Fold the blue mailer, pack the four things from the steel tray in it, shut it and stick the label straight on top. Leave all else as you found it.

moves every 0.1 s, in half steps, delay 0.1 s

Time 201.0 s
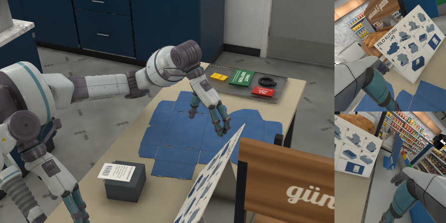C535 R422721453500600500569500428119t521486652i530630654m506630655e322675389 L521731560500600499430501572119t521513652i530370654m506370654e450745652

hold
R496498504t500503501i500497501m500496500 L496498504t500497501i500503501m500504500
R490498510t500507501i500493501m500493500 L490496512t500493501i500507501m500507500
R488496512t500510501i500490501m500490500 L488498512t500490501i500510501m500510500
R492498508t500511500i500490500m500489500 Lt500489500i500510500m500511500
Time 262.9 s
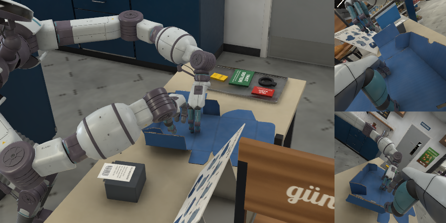C535 R496732560512597523539474588032t522531653i530583654m505584654e382717492 L514769614500600499514501599090t521500653i530389654m506389654e445708721

R574508482526526486500
R568526484524526488500
R560554488520522490500
R540588494514514494500
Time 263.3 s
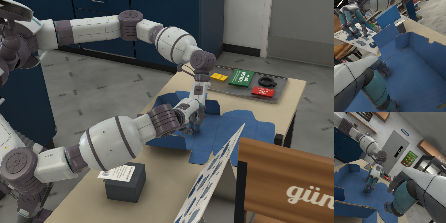C535 R510733557525590537550456575031t522532653i530583654m505584654e382723493 L514769614500600499514501599090t521500653i530388654m506389654e445708721

R520608502506506496500e488556504
R508622506e486552504
R506614504e488548506
R506576502
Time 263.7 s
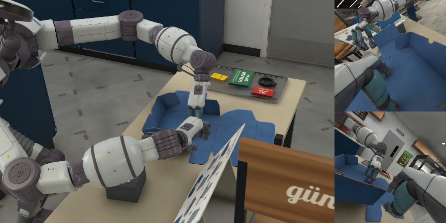C535 R513753558528587539552452571031t522532653i530583654m505584654e380734494 L514769614500600499514501599090t521500653i530389654m506389654e445708721

R506534500
hold
hold
hold
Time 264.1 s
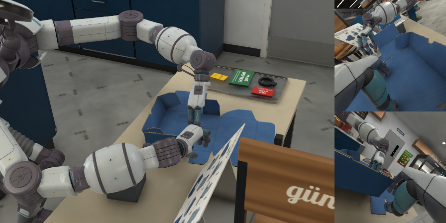C535 R513759558529587539551451571031t522532653i530583654m505584654e379738495 L514769614500600499514501599090t521500653i530389654m506389654e445708721

Re500490496
Re500468488
Re498450482
Re500444482
Re502446486
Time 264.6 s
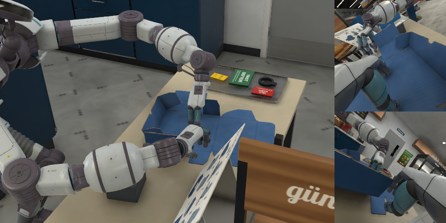C535 R513759558529587539551452571031t522532653i530583654m505584654e379733493 L514769614500600499514501599090t521500653i530389654m506389654e445708721

Re502446488
Re500446490
Re506448494
Re506448496
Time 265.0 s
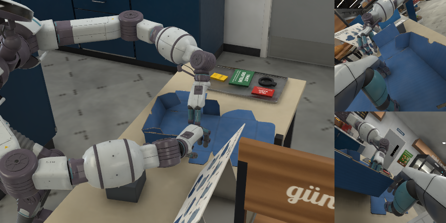C535 R513759558529587539551452571031t522532653i530583654m505584654e379722490 L514769614500600499514501599090t521500653i530389654m506389654e445708721

Re502448496
Re504450498
R506506500e508452502
Re508452504
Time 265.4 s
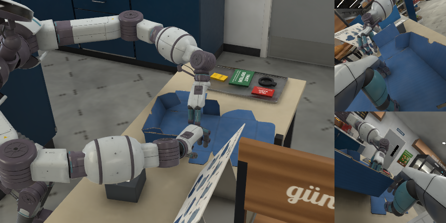C535 R513759558529587539552451571031t522532653i530583654m505584654e380712490 L514769614500600499514501599090t521500653i530389654m506389654e445708721

Re506458504
hold
R506506498
hold
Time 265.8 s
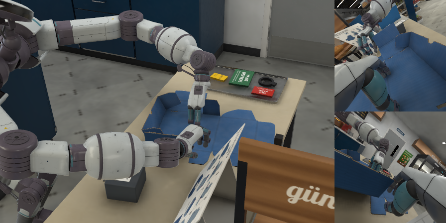C535 R513759558529587539552451571031t522532653i530583654m505584654e381704490 L514769614500600499514501599090t521500653i530389654m506389654e445708721

hold
hold
R506536498500488500500
R506566498500478500500e526570524
